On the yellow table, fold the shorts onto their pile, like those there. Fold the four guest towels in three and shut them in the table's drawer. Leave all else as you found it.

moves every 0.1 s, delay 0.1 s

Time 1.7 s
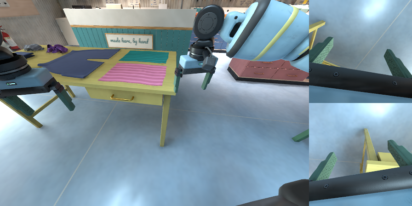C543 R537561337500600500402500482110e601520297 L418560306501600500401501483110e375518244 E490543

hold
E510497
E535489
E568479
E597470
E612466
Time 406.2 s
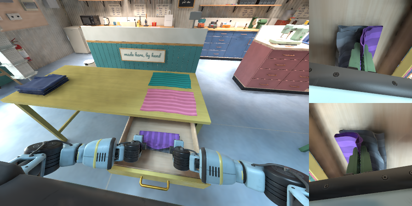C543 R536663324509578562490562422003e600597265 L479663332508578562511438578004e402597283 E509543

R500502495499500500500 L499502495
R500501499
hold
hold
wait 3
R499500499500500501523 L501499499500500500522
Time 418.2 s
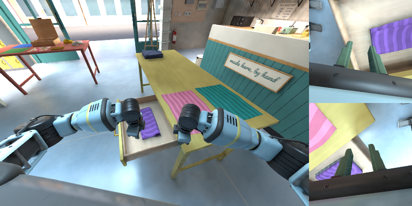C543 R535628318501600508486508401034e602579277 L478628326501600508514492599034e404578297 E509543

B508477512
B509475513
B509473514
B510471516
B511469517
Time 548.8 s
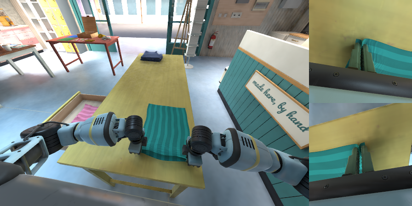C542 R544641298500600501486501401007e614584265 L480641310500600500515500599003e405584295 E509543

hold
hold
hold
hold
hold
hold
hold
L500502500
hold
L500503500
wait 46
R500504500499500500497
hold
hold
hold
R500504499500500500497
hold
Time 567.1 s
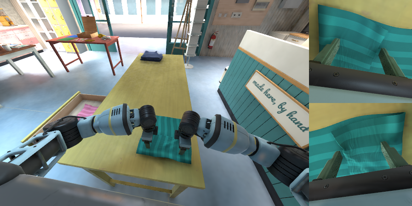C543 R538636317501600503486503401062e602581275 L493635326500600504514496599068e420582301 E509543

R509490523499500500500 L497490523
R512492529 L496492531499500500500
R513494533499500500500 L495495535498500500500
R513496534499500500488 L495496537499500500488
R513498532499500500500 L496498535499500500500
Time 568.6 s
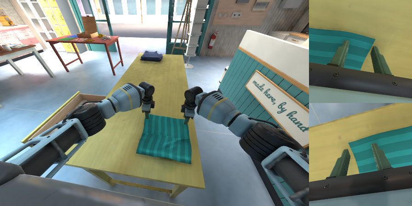C543 R553636357501600500486500401047e584573287 L489637368501600500515500599048e442572308 E509543

hold
hold
R500503499 L499503500
R500505497 L499505499
R500506496 L499506499
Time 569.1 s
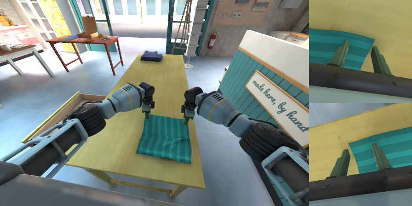C543 R553638356501600500486501401047e584574286 L488638368500600500514499599048e442573307 E509543

R500505497500501501500 L499506499500501501500
R500505497 L498506499
R500505497 L499505499
L499503500
hold
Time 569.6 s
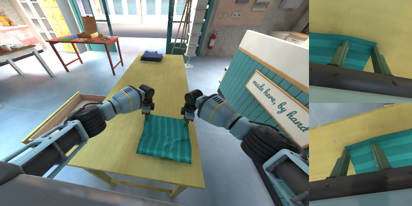C543 R553640355500600500485500401047e586575285 L488640368500600500515500599048e442574307 E509543

R500501500
hold
R500500500
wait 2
R500499501
hold
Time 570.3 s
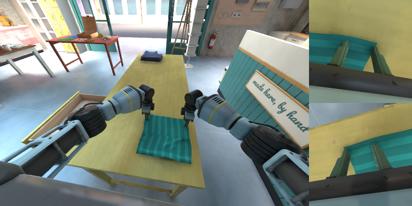C543 R553640355500600500485500401047e586575286 L488640368500600500515500599048e442574307 E509543

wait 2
R500501500 L500501500
R500503500 L500502500
R500504500 L500503500
R500504500
R500504500499500500490 L500503500500500500490
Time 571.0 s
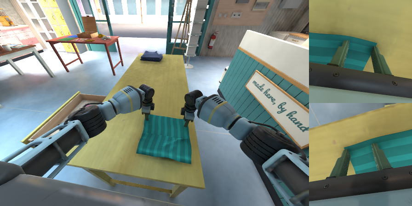C542 R553641355500600500485500401047e585576286 L488640368500600500515500599048e442574307 E509543

hold
R500504500500500500500 L500504500
hold
R500504500500500500490 L500503500500500500490
hold
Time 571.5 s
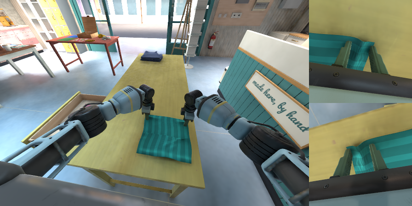C542 R553641355500600500485500401031e585576286 L488640368500600500515500599031e442574307 E509543

hold
R500503500
R500503500500500500490 L500504501500500500490
hold
L499503501
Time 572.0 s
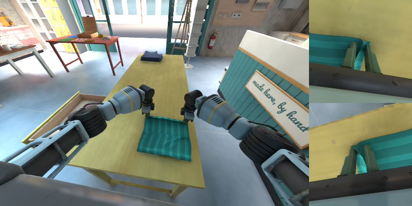C542 R553641355500600500485500401019e585576286 L488640368500600500515500599019e442574307 E509543

R501504501
R501504501500500500491 L500503500500499500491
hold
R500503500
hold
R501504500500500500495 L500504501500500500495
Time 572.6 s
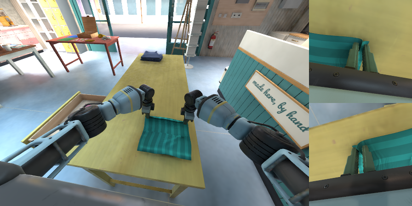C542 R553641355500600500485500401005e585576286 L488640368500600500515500599004e442574307 E509543

R501504500500500500495 L500503501500500500495
R501504500
hold
hold
R501504500500500500490
hold
L500504500
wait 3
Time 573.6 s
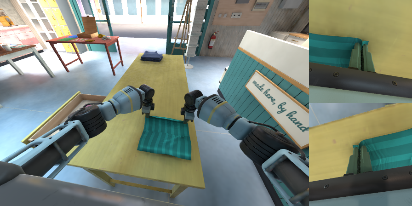C542 R553641355500600501485501401003e585576286 L488640368499600501515499599003e442574307 E509543

hold
L500503500
hold
hold
hold
hold
L500504500
hold
hold
hold
hold
hold
hold
hold
L500503500
hold
hold
L500504500
hold
hold
hold
hold
hold
hold
hold
hold
L500503500
hold
hold
L500504500
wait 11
L500503500
hold
hold
hold
R501499498 L499499499499500500500
R500493496 L499493497
R500486495499501500500 L499485495
R499481492 L499481492
R498481490 L498482489
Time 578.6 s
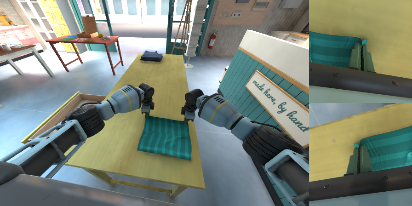C543 R552636353500600500485500401002e588574285 L487636366500600500515500599003e437573307 E509543

R499484488 L498484488
R499486486 L498485486
R498486483 L498485483
R497487481 L497486480
R497488480 L497487479
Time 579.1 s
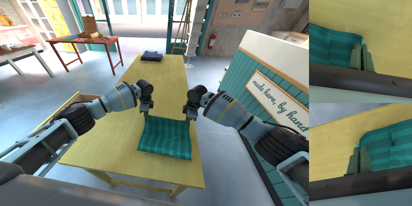C543 R551627345500600500485500401002e596573282 L487627358500600500515500599003e428573307 E509543

R498490480 L497490479
R498492479 L497492478
R498496479 L497495478
R498499480 L497498479e487501497
R497502480e509501494 L498502479e487502496
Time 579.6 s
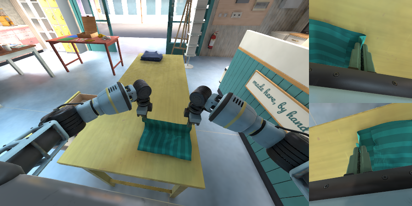C543 R550623334500600500485500401002e603575278 L485622346500600500515500599003e420574305 E509543

R497505480 L497505479
R497507480 L497508479
R497510480 L497510479
R497511481 L498511479500500499500
R498512482 L498512481
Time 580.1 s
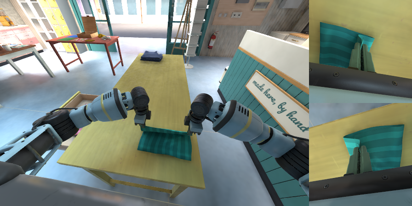C543 R548626323500600500485500401002e608578274 L484626334500600500515500599003e414578302 E509543

R498513483 L498513483
R498514484 L498515484
R498516486 L498517485
R498517488 L498517486499500500500
R499515490 L499515490
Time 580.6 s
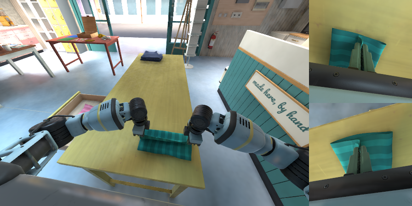C543 R547634314500600500485500401002e610582269 L483634325500600500515500599003e411583298 E509543

R499511493 L499511493
R499506497 L500506496
R500502499
hold
hold
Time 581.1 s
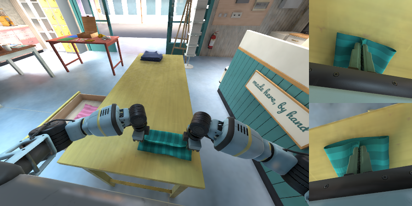C543 R547638312500600500485500401002e610584268 L483637323500600499515501599003e410584297 E509543

hold
hold
hold
R500501501
hold
R500501500
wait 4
R501499500500500500513 L500501500500500500513
L500501499
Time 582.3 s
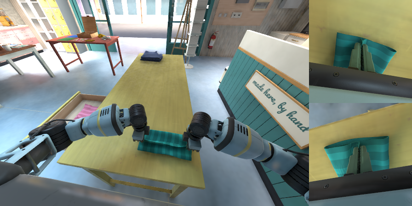C543 R547638312500600500485500401012e610584268 L483638322500600499515501599015e410584297 E509543

R500498499500499500500
L500499499501500500500
hold
hold
R500500500
